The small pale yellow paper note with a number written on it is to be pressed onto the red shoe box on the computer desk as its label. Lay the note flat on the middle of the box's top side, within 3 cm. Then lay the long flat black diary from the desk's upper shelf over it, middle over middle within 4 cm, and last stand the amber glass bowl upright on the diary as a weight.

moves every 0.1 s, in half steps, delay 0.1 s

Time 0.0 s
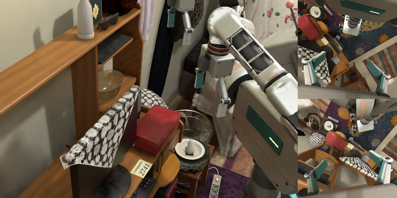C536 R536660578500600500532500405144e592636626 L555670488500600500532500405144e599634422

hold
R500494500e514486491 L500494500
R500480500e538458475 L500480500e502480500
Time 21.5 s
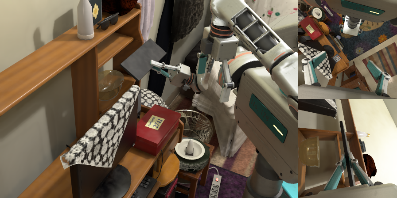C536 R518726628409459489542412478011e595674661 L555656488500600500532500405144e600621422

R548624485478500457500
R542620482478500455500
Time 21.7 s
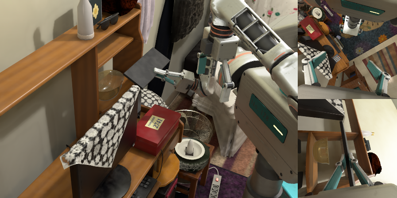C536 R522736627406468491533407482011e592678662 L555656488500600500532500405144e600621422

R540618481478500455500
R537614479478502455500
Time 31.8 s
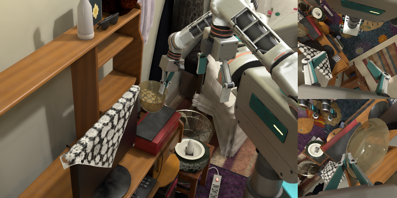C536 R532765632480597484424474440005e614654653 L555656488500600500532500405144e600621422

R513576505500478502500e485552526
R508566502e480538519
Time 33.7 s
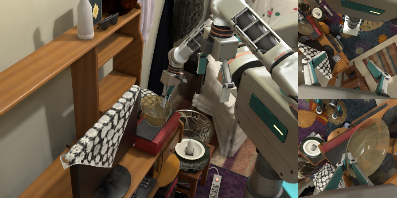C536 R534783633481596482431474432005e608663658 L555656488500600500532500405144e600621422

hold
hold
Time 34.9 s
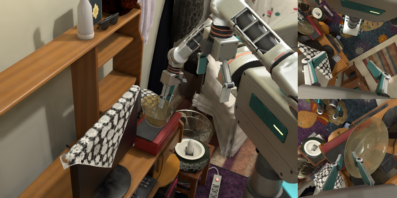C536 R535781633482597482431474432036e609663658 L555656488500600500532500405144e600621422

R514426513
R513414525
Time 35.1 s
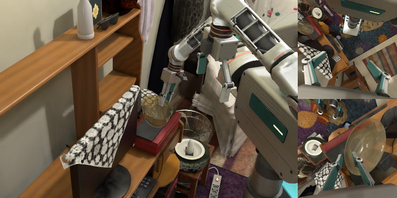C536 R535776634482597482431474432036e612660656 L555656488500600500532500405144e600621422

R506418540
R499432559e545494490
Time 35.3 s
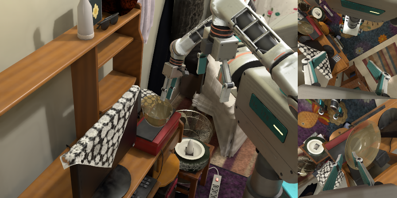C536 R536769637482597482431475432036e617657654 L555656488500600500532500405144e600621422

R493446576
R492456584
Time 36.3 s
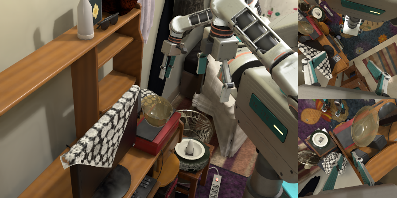C536 R534756660482597482431474432036e621659654 L555656488500600500532500405144e600620422

hold
hold
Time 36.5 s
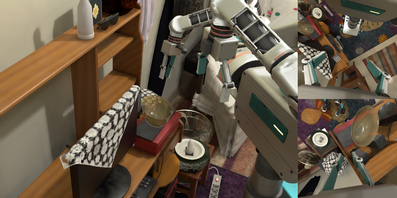C536 R534756660482597482431474432036e621659654 L555656488500600500532500405144e600620422

hold
hold
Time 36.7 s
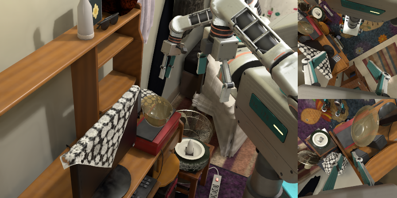C536 R534756660482597481431474432036e621659654 L555656488500600500532500405144e600620422

hold
hold
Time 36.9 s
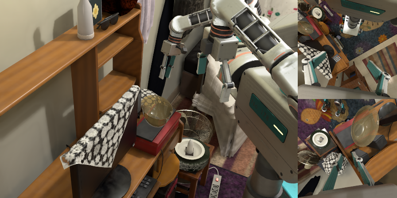C536 R534756660482597482431474432036e621659654 L555656488500600500532500405144e600620422

hold
hold
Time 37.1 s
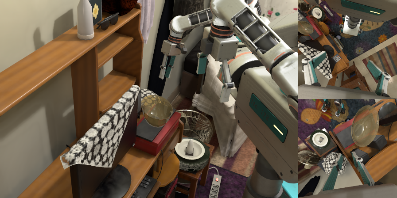C536 R534756660482597482431474432036e621659654 L555656488500600500532500405144e600620422

hold
hold
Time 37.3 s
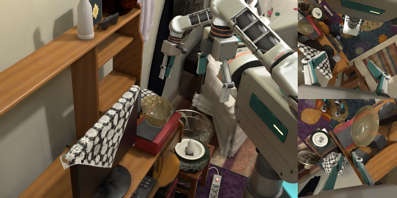C536 R534756660482597482431474432036e621659654 L555656488500600500532500405144e600620422

done
